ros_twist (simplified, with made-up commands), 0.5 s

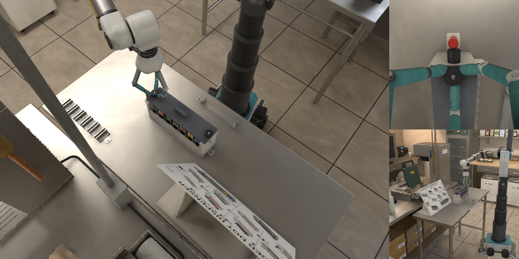R 451 -196 131, 0 0 -100, -69 72 0, 21, tips 0 -17 199, 14 7 199, -15 10 199. Base. Camera 964 184 998, -44 -19 -88, -42 91 1

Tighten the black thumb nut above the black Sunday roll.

twist: {linear: {x: 0.001, y: 0.001, z: 0.000}, angular: {x: 0.00, y: 0.00, z: -0.12}}
gripper: {position: 0.006}
thumb: {thumb_x: 0.000, thumb_y: 0.000, thumb_z: 0.000}
index: {index_x: 0.000, index_y: 0.003, index_z: 0.000}
middle: {middle_x: 0.000, middle_y: 0.000, middle_z: 0.000}
cmd_vel: {linear: {x: 0.000, y: 0.000}, angular: {z: 0.000}}
